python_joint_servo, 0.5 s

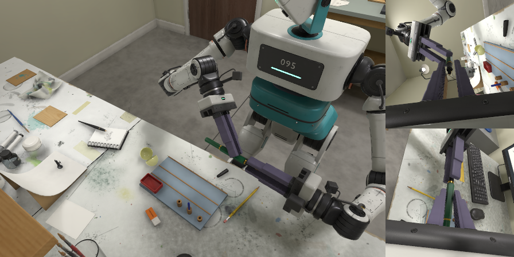R joints 54 30 -38 126 -113 80 -29, 444 14 192, 36 71 -61, 86 0 50, 16. L joints 24 29 -10 99 -62 77 -158, 451 73 181, 1 -100 0, 10 0 -99, 21. Torso joints 239. Base. Camera 874 245 790, -51 -46 -72, -64 77 -4
right.servo_j([0.936, 0.520, -0.668, 2.192, -1.967, 1.399, -0.511])
right.gripper.move(0.016)
left.servo_j([0.422, 0.510, -0.174, 1.729, -1.088, 1.339, -2.763])
left.gripper.move(0.021)
torso.move(0.239)
base.move(0.000, 0.000, 0.000)

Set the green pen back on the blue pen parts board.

right.gripper.move(0.000)
left.servo_j([0.422, 0.508, -0.171, 1.732, -1.092, 1.341, -2.796])
left.gripper.move(0.000)
